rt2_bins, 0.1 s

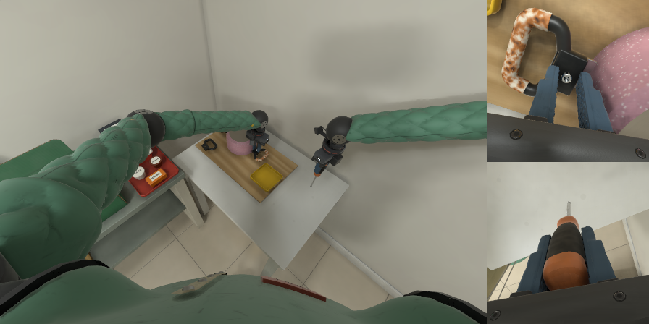R 609 -262 1004, 0 0 -100, 63 -78 0, 29. L 853 -9 810, 0 0 -100, 49 87 0, 20. Base. Head 5 53. Camera 141 2 1661, 58 5 -81, 8 -100 0

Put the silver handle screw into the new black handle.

0 128 128 128 128 128 128 255 128 128 128 128 128 128 255 128 128 128 128 128
